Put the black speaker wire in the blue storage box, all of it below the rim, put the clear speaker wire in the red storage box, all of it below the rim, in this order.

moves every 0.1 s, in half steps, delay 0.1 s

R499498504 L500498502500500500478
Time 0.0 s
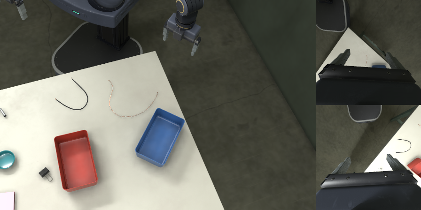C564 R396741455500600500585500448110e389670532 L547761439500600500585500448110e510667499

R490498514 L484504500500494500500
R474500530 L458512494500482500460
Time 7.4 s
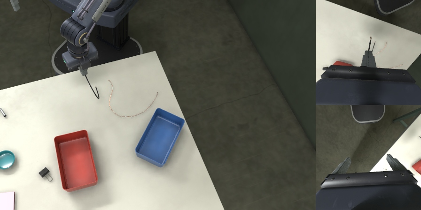C564 R388741464500600500585500447110e384667541 L461772412501600498587500550000e502677468

L583456449499540498500e530506504
L590468447499540498500
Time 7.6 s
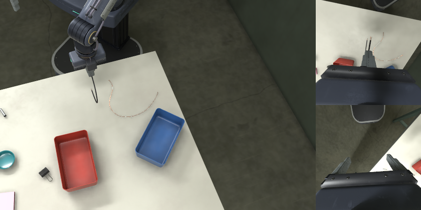C564 R388741464500600500585500448110e384667541 L469767408501600498593500538000e504677470

L597480442499538498500
L595486442499536498500
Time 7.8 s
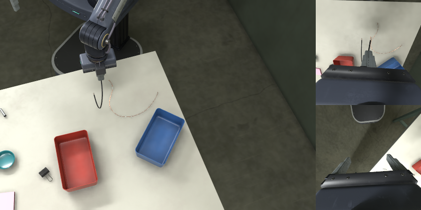C564 R388741464500600500585500448110e384667541 L479764402502600497597499524000e508678470

L598490440499536498500
L597490442499534498500
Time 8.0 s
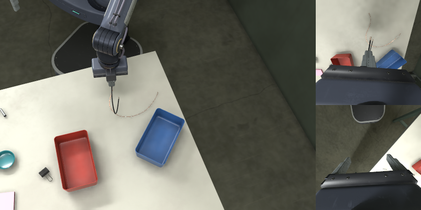C564 R388741464500600500585500447110e384667541 L489763395502600497599499512000e510679469

L597490442499534498500
L595488442499534498500
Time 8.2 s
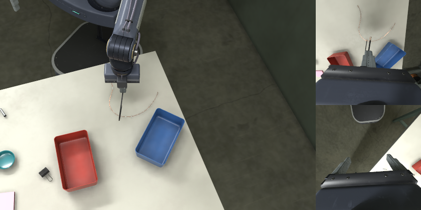C564 R388741464500600500585500447110e384667541 L499762389502600496600498499000e512682466

L595490442497536497500
L595490444497536497500
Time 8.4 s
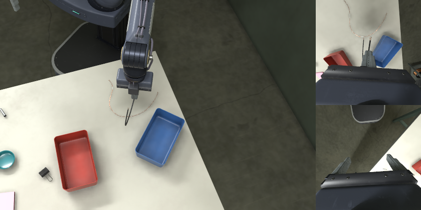C564 R389741464500600500585500448110e384667541 L509761383502600496599498487000e514686463

L597490444497534497500
L590490445499532498500
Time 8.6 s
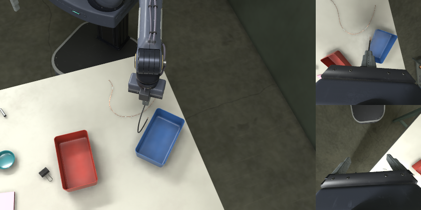C564 R388741464500600500585500448110e384667541 L519760376502600495597497474000e516690459

L575492455499528498500
L556492465499522498500
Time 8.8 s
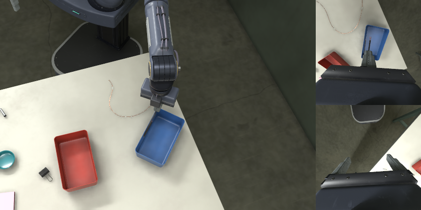C564 R389741464500600500585500448110e384667541 L530760370502600494592496462000e518700451

L531492483
L510496494498504500500
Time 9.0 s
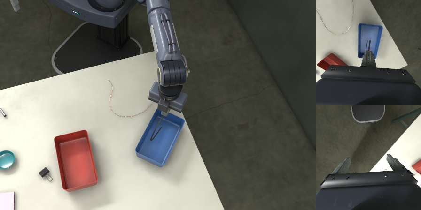C564 R388741464500600500585500448110e384667541 L533759367502600494591496458000e518703449

hold
hold
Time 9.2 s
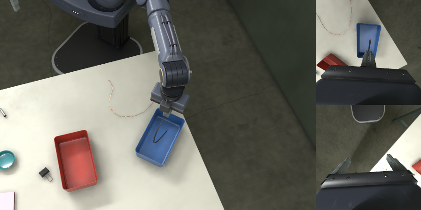C564 R388741464500600500585500448110e384667541 L534759367502600494590496457000e518705448

hold
hold
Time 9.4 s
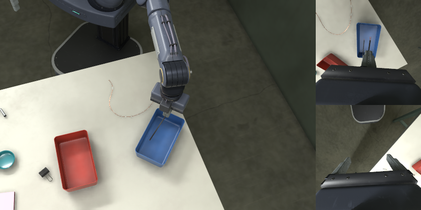C564 R388741464500600500585500447110e384667541 L534759367502600494590496457000e518705448

L499496504
L497496503
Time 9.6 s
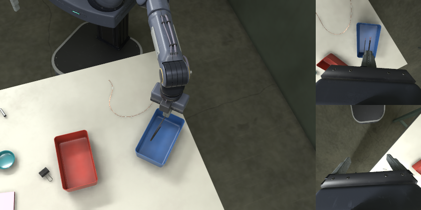C564 R388741464500600500585500447110e384667541 L534759367502600494590496457000e518705448

hold
hold
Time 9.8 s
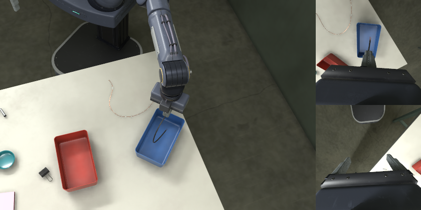C564 R388741464500600500585500447110e384667541 L534759367502600493590496457000e518705448

hold
hold
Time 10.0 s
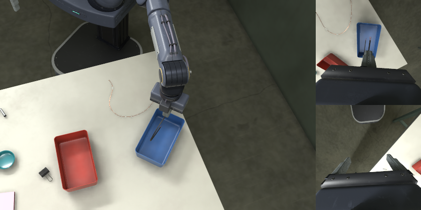C564 R388741464500600500585500447110e384667541 L534759367502600493590496457000e518705448

hold
hold
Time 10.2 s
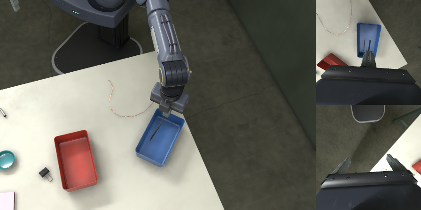C564 R388741464500600500585500447110e384667541 L534759367502600493590496457000e518705448

hold
hold
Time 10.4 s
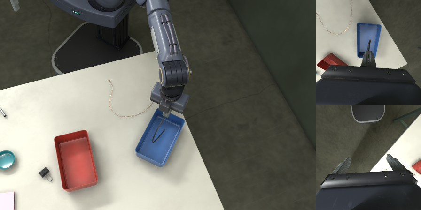C564 R388741464500600500585500447110e384667541 L534759367502600493590496457000e518705448

L499518504500500498500
L501544504
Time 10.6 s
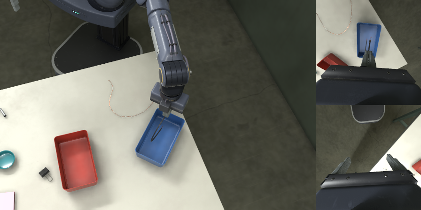C564 R388741464500600500585500447110e384667541 L533759367502600493590496457000e518705448

L501570504499500498500e518510503
L501582502499500496500e518516501
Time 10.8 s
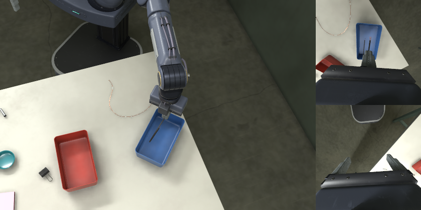C564 R388741464500600500585500447110e384667541 L534765367503600494590495457000e519705448

L501588502
L502590500500500494500
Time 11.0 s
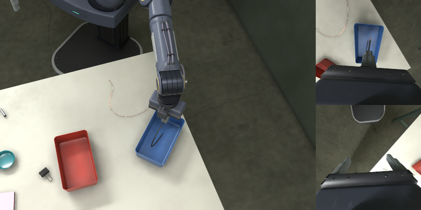C564 R389741464500600500585500448110e384668541 L534774367504600494590493457000e521706449

L504584499500500494500
L503582495500500492500
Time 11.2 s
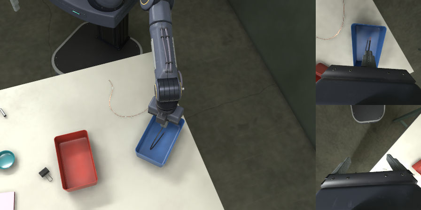C564 R388741464500600500585500447110e384667541 L534786367507600494590491457000e522710447

L507574496500500492500
L507568496500500494500
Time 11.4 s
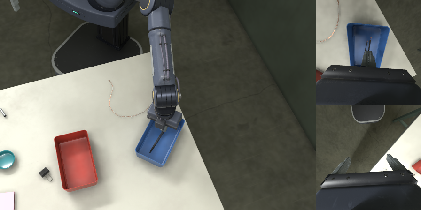C564 R388741464500600500585500447110e384667541 L535792366509599494590489457000e522712446

L513558497499500496500
L516548494499500498513
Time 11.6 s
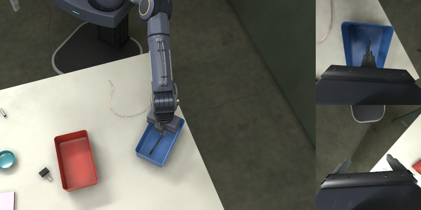C564 R388741464500600500585500448110e384667541 L536801365511599494590488457000e521717443

L521534491499500498500
L523518489
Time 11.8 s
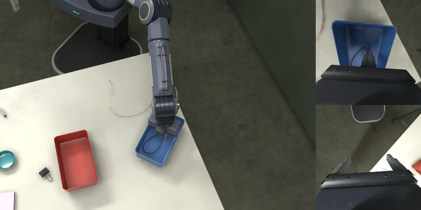C564 R388741464500600500585500448110e384667541 L538804364511599494589487457000e522719442

L516508494500500498500
hold
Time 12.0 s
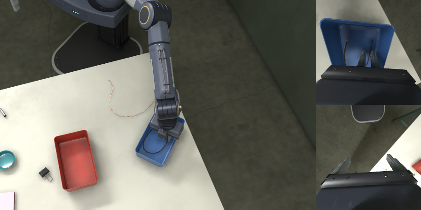C564 R388741464500600500585500447110e384667541 L540806363512599494589486457013e522723441

hold
hold
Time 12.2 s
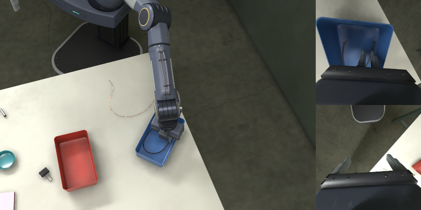C564 R388741464500600500585500447110e384667541 L540806363512599494589486457013e521724440

hold
hold
L499470504
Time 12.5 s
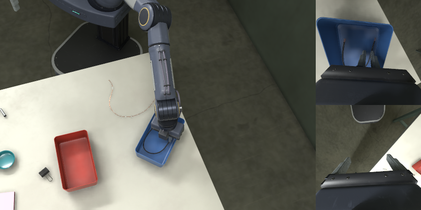C564 R388741464500600500585500447110e384667541 L540806363512599494589486457013e521724440

L495442505500498502503
L484414514500496502500
